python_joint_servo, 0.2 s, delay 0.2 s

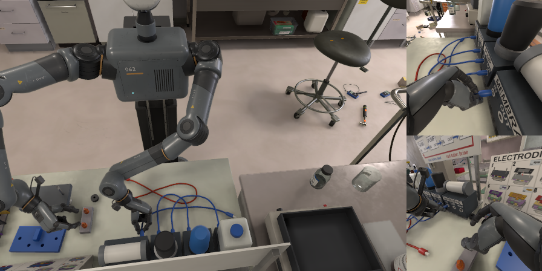R joints 83 75 -135 79 -148 -44 -74, 490 -324 953, -18 65 -74, 97 25 -1, 19, tips 26 20 124, 26 72 125, 6 40 65, -13 38 59. L joints 72 -1 -103 67 54 -91 -150, 540 -87 899, 59 -11 -80, 16 -96 25, 0, tips 24 -38 124, 24 -53 121, 6 -40 65, -13 -38 59. Torso joints 793. Base. Camera 918 36 1937, -61 14 -78, 15 99 6
right.servo_j([1.457, 1.315, -2.357, 1.387, -2.575, -0.765, -1.294])
right.gripper.move(0.019)
right.move_thumb(0.026, 0.020, 0.124)
right.move_index(0.026, 0.072, 0.125)
right.move_middle(0.006, 0.040, 0.065)
right.move_ring(-0.013, 0.038, 0.059)
left.servo_j([1.254, -0.024, -1.805, 1.169, 0.951, -1.586, -2.620])
left.gripper.move(0.000)
left.move_thumb(0.024, -0.038, 0.124)
left.move_index(0.024, -0.053, 0.121)
left.move_middle(0.006, -0.040, 0.065)
left.move_ring(-0.013, -0.038, 0.059)
torso.move(0.793)
base.move(0.000, 0.000, 0.000)

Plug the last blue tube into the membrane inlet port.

right.servo_j([1.452, 1.306, -2.355, 1.376, -2.574, -0.767, -1.289])
right.move_index(0.026, 0.071, 0.125)
left.servo_j([1.251, -0.046, -1.810, 1.096, 0.955, -1.556, -2.659])
left.move_thumb(0.028, -0.053, 0.119)
left.move_index(0.023, -0.041, 0.115)
left.move_ring(-0.013, -0.038, 0.060)
